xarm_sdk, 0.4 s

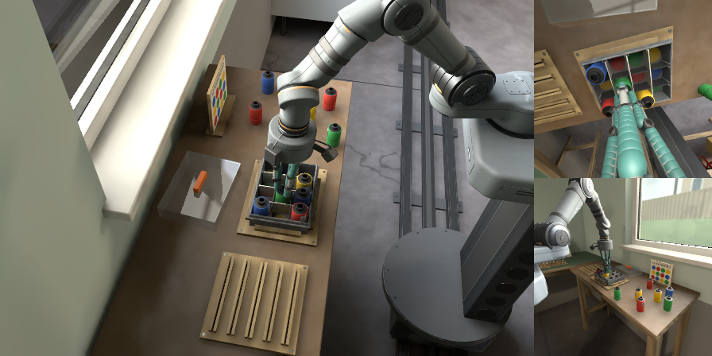R 558 198 91, 5 1 -100, 49 -87 2, 18. Base. Camera 473 953 1046, 11 -63 -77, -98 -18 1
arm.set_servo_cartesian([557.8, 198.3, 91.4, 179.0, -2.5, 29.6])
arm.set_gripper_position(116)
base.move(0.0, 0.0, 0.0)

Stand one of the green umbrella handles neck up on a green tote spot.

arm.set_servo_cartesian([556.3, 198.0, 90.3, 179.0, -2.4, 29.7])
arm.set_gripper_position(184)
base.move(0.0, 0.1, 0.0)
